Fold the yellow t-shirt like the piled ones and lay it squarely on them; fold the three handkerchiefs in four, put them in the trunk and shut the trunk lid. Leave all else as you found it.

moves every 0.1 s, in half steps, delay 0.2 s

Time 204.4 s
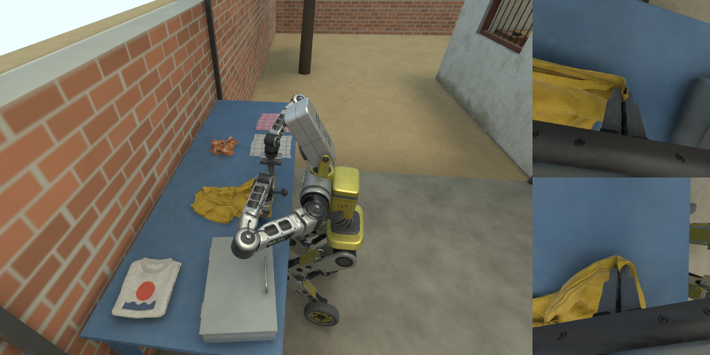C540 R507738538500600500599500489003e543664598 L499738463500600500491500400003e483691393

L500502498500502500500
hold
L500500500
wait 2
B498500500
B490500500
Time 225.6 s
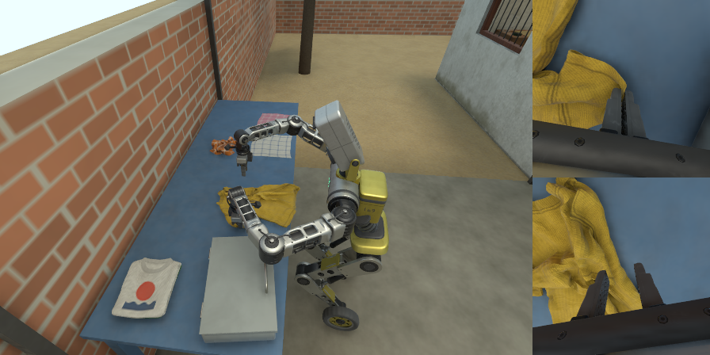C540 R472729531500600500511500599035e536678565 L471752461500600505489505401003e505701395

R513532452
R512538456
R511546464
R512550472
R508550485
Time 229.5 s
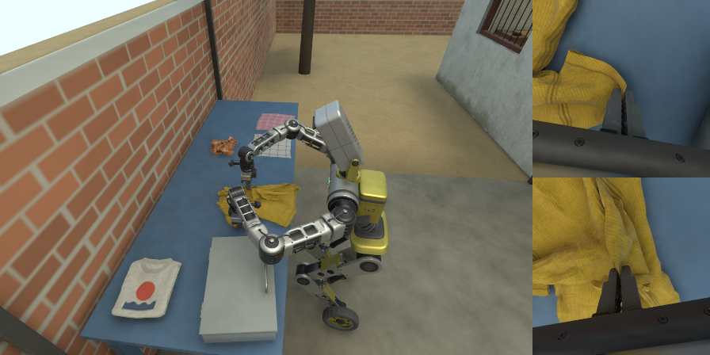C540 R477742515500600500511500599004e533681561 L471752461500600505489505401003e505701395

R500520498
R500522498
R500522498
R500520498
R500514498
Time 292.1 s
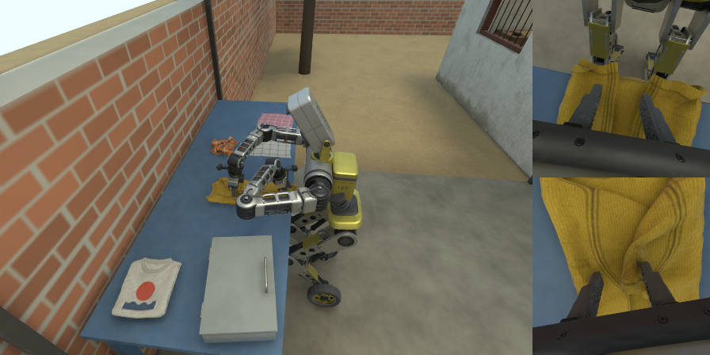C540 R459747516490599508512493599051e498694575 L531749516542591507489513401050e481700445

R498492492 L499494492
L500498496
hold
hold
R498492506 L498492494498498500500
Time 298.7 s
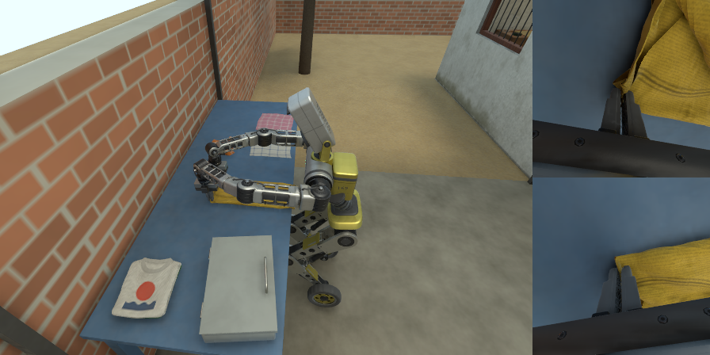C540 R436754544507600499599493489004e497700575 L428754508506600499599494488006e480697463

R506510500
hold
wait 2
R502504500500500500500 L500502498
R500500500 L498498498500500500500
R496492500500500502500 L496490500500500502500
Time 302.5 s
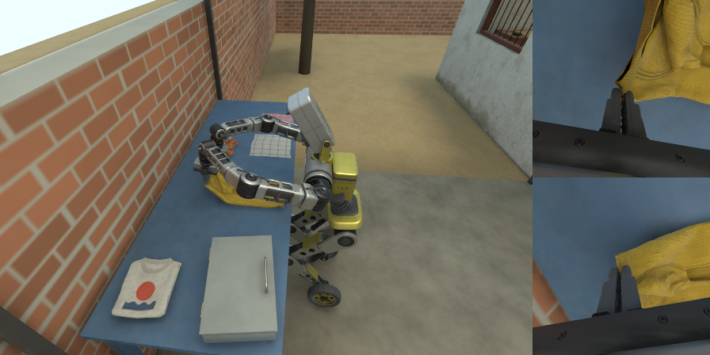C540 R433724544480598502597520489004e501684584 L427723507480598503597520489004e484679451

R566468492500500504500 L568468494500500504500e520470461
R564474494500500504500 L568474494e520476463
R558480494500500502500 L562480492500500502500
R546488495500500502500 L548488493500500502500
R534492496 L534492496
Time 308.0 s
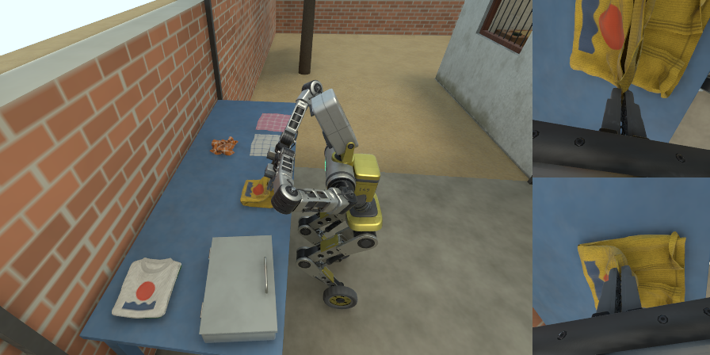C540 R508729535465594504593535490004e559640586 L505728499465593504593536490004e518671425

R524544497e530480409 L526546497500500502500
R520544497500500502500e522490409 L520546497
R516544497e514500413 L516548497
R510542500e507508422 L512544499
R506538500e501512434 L506540500
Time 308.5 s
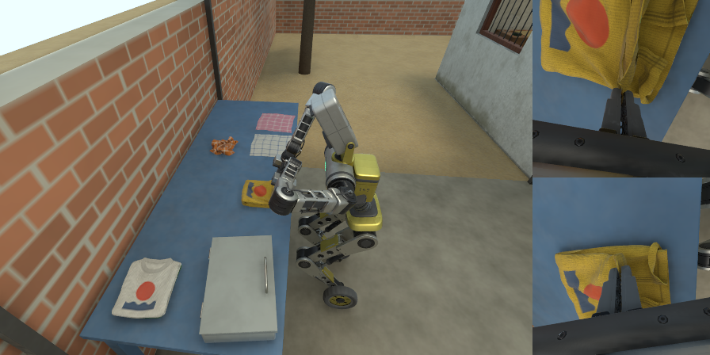C540 R514741534463593505592537490004e569632561 L512741498463593504592537490004e516674426

R504528500e500512448 L502530500
R502522500 L502522500500500502500
hold
R500504500 L500504500
hold
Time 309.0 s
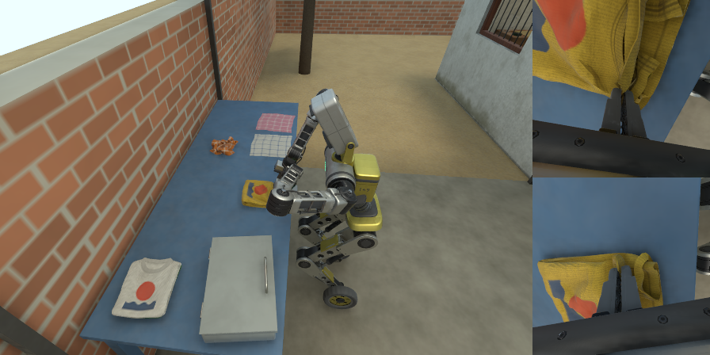C540 R515749534463593504592537490004e569635544 L513749498463593504592537489004e513678429

hold
hold
hold
L496500500
R498500500
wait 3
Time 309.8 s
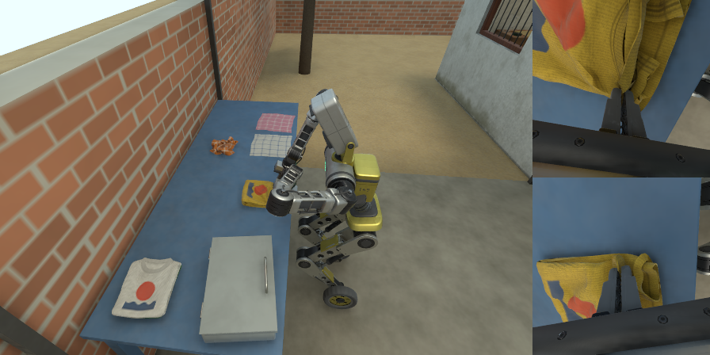C540 R515749534463593504592537490004e569635544 L513749498463593504592537490004e513679429

R504500498500500496540 L504500500500500494540
R508498498498500490540 L506498500497500488540
R512496497497500482540 L510496500497500482540
R516496497497500478514 L514496499497500478519
R518496495497500476500 L516496497497500478500
R520496495497500478500 L516496497499500478500
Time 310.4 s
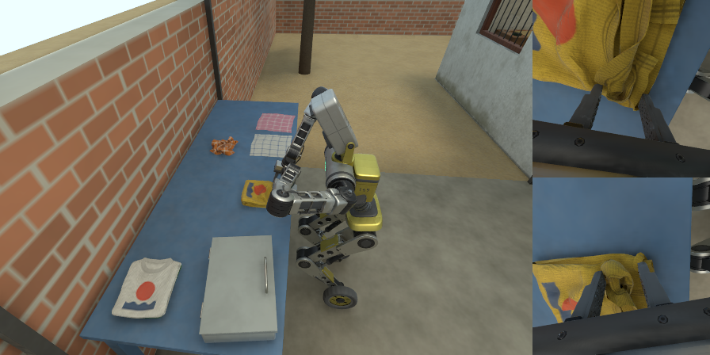C540 R517749534470595503595530489052e565635553 L514749498470595503595530489049e513679428

R518496495499500482500 L514498497499500482500
R512498497499500488500 L510498500499500488500
R506500498 L506498500498500494500
R502500500 L502500500
hold
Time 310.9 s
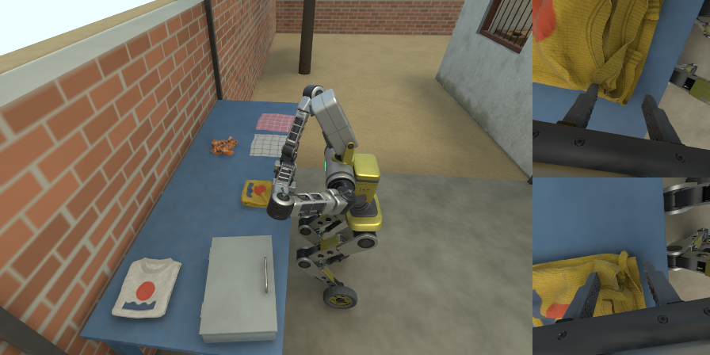C540 R521748533487599502599513489058e558637567 L518748497487599502599513489058e514681426

hold
R496514500500500498505 L496514502500500498505
R494528498500500496500 L494528504500500496500
R496530498e474516491 L496530502
R500524500 L498524500
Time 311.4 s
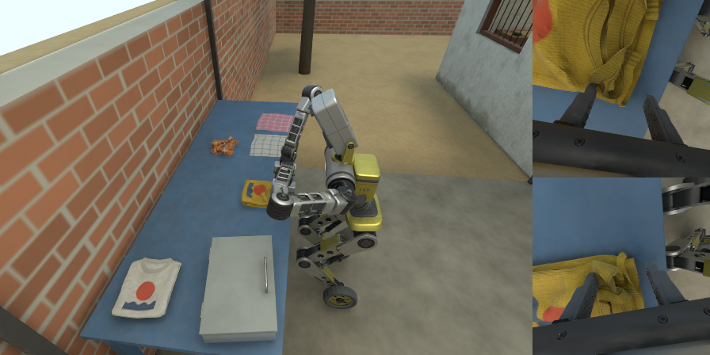C540 R521750533489599501599511489063e557638566 L518750497489599501599511489063e513681427

R500518500 L500518500
R500514500 L500512500
hold
L500508500
hold
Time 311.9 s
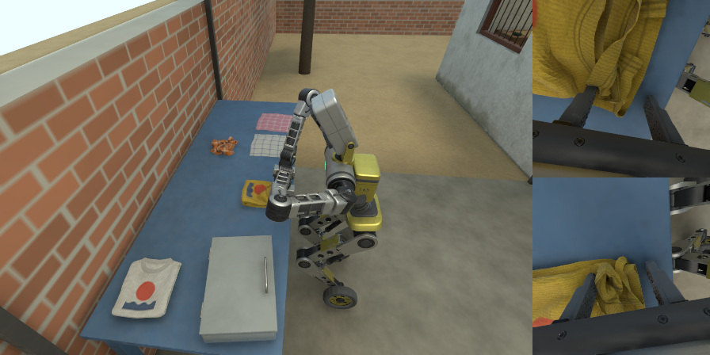C540 R521754532489599501599511489063e552640564 L517754498489599501599511489063e512684427

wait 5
R496506502500500498460 L494508502500500498460
R490508502500500498460 L490508502500500498460
R484508503500500498460 L488508501500500498460
R490508502500500496490 L488510499498500498490e500496502
R488510503500500496490 L484510501498500498490e498500502
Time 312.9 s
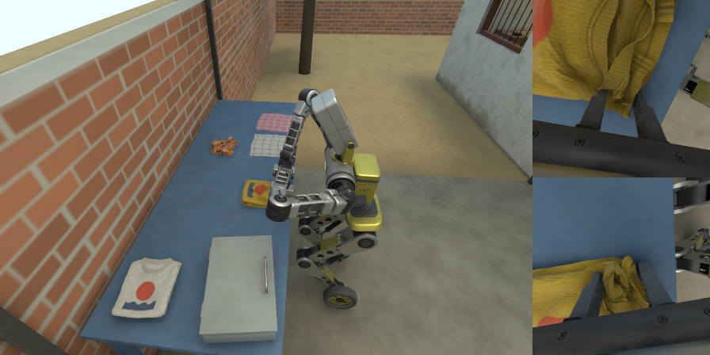C540 R519754532488599501599512489032e552640564 L515754498488599502599512489024e512684427

R484510505500500496490 L482510501498500498490e498504502
R484510505500500498490 L484510499
R488510503500500498493 L488510499500500498492
R494512500500500498493 L492510498500500498492
R498512500500502498495 L496510498498500498495
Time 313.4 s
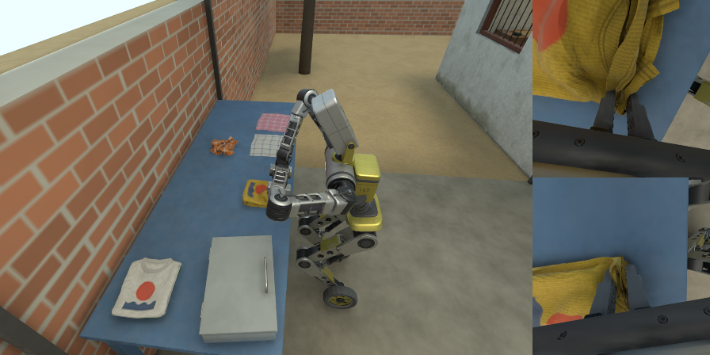C540 R516754533489599501599511489015e550642566 L512754499489599502599511489015e512684428

R498510500500502498495 L498512498498500498495
R498512500500500498495
R498512500
hold
hold
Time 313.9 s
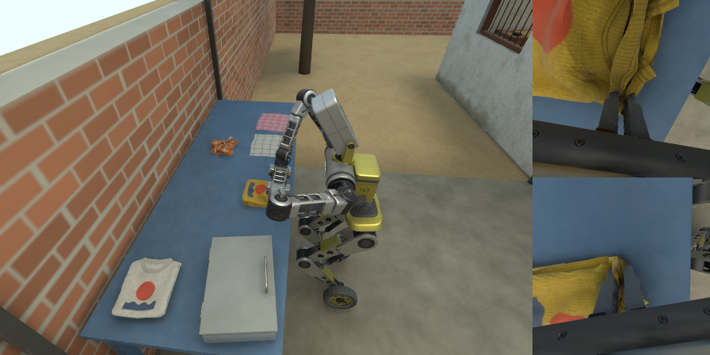C540 R515754533489599501599511489009e550642566 L512754499489599502599511488008e512684427

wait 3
R498502500 L496502498
R496492500 L494492498
R494480500 L492480498
R492466500 L492466498
R492456500 L492456500
R492454500 L494452502
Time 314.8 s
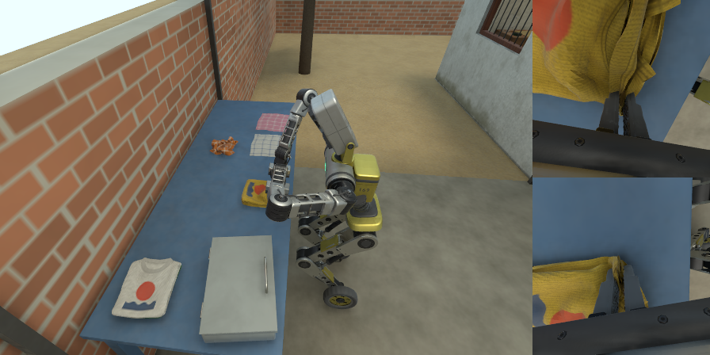C540 R515751533490599501599510489009e551642568 L511751499490599501599510488008e512683427

R492454500 L494454500
R494460502 L494460500
R496468500 L494470500
R496478500 L496480500
R496490500 L498490500
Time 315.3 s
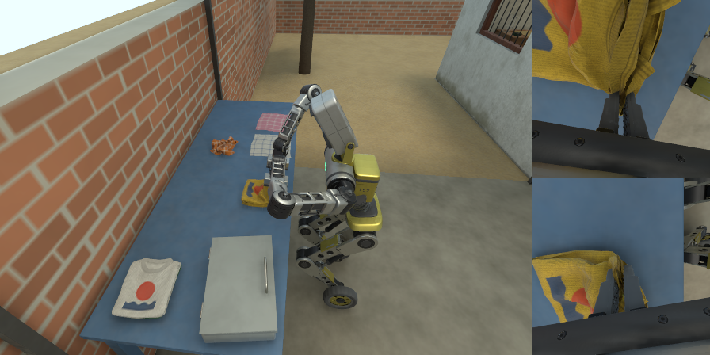C540 R513740533490599501599510489009e556639574 L509740499490599501599510488007e514678426

hold
R500500500 L500500500
hold
R500498500 L498498500
R494490502 L492490500
R486480503500500498500 L482480501e504486502
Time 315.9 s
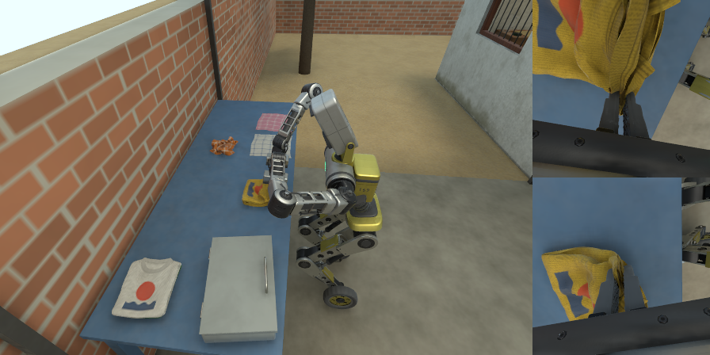C540 R512736533490599501599510489009e557639575 L509737499490599501599510488007e515677426

R476466503 L474466501500500498500
R468456503500500496500e489512524 L468456503500500496500
R462446504e483520533 L462446506500500496500
R458442506500502498500e483516523 L458440506
R456438506500500498500e481516519 L456438504498500498500
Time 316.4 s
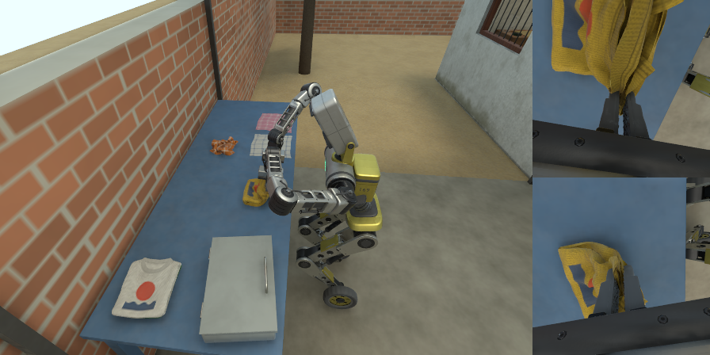C540 R506728534492600501599508489009e556640579 L502728499492600501599508489007e516675427

R456438506e480516511 L456438504
R452440506 L454438506500498498500
R452436506502498502500 L456436506502498500500
R450434504504496502500 L456436506502496500500
R448436504504492504500 L458436506502492500500
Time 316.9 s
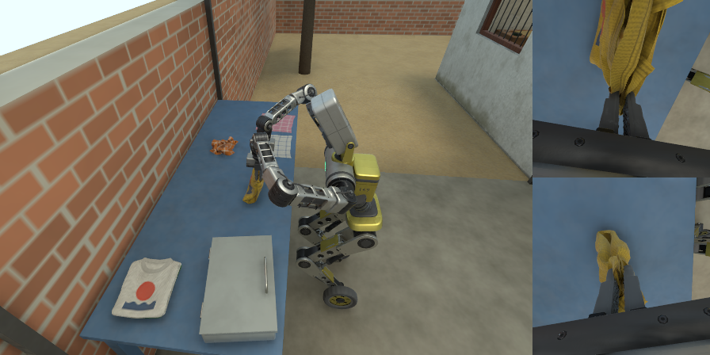C540 R494711536493600501599507489009e552644583 L490711501494600501599506490007e516670432

R450442504504490504500 L464440504504490500500
R456446504504490506500 L472446503504488502500
R462452504506486506500 L480454503506486502500e509478518
R466458503506482508500 L486458505506482502500
R466462501506480510500 L492462504506478504500
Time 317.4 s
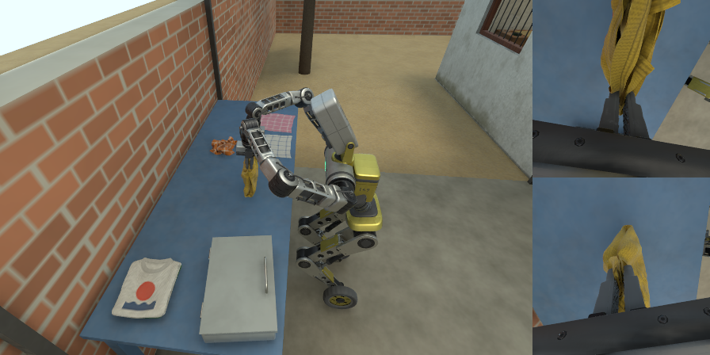C540 R481695537490599504599511498009e547646576 L481695502493600504600507498007e516665439

R466464501509476512500 L498464504506474506500
R466466499509472516500 L502466504506470506500
R466468497509470516500 L506468508506468506500
R466470497507468518500 L508470510506466508500
R464474496507466518500 L506472510506466510500
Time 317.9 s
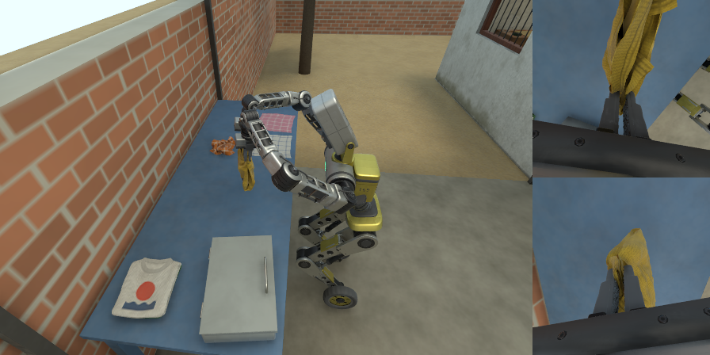C540 R472685537478597507596520521009e544647570 L480685503488599507597510522007e519660442

R466472493507466520500 L506474510506464510500e518476503
R468474491505468520500 L509476512504464508500e520474507
R472476491503470518500 L509476514504466508500
R472478491501470518500 L505478516504468510500
R472480491499472518500 L503480514504470510500
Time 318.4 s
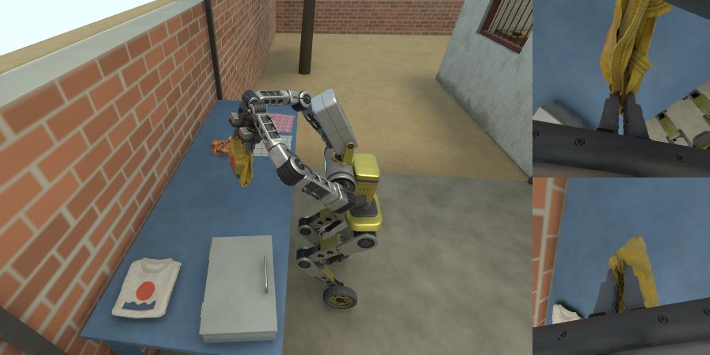C540 R463677536461592504581533549009e544647570 L482678506478597507584515552007e523654443

R474480491499472516500 L503480514502472510500
R475482487499472516500 L503480514502472510500
R476482489499474516500 L501482514502470510500
R477482487497474514500 L501482516502470510500
R479484487497474514500 L501484518502472510500
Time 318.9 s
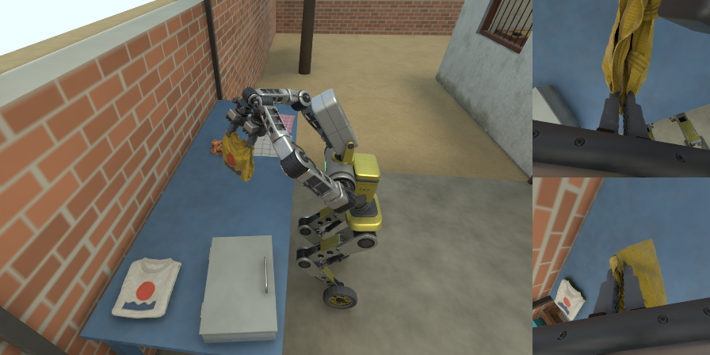C540 R456672533448585491559544568009e543648573 L483672510468595502565520574007e527649448

R479484485495474516500 L501486518500472510500
R481486485495476514500 L501486516500472510500e520484535
R483488487495478512500 L501488516500474510500
R485490487494480510500 L499490514500476508500
R490494490494484508500 L499492512500482506500
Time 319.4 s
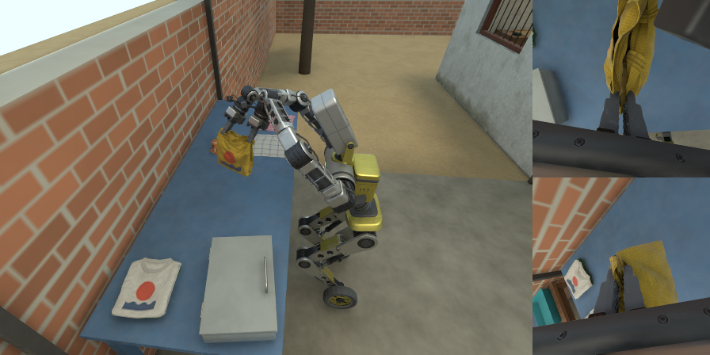C540 R451668529441577475536553577009e542651577 L483668514460591494541524588007e531646456

R494496492494488508500 L498494508500488504500
L500496504500494504500
R498498498 L500500502
R498498500500498500500
R500500500
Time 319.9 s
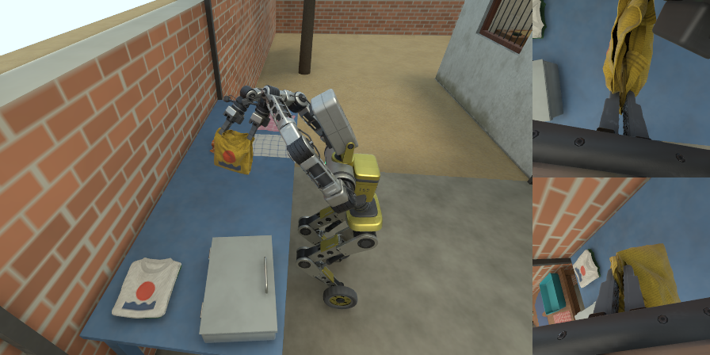C540 R449667527440572466525558578009e540653580 L482667517457589488529526592007e533645462

hold
hold
hold
hold
hold
